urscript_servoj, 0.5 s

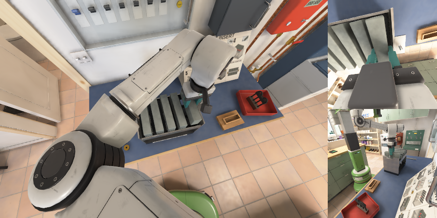R joints -70 74 92 111 -74 -94 -55, 717 89 240, 0 1 -100, 25 -97 -1, 34. Torso joints 533. Camera 502 197 651, 41 1 -91, 3 -100 0
servoj([-1.2247, 1.2970, 1.6035, 1.9412, -1.2965, -1.6459, -0.9673])
rq_move(163)
set_torso([0.533])

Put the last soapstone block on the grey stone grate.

servoj([-1.2265, 1.2886, 1.6197, 1.9346, -1.2824, -1.6333, -0.9649])
rq_move(196)
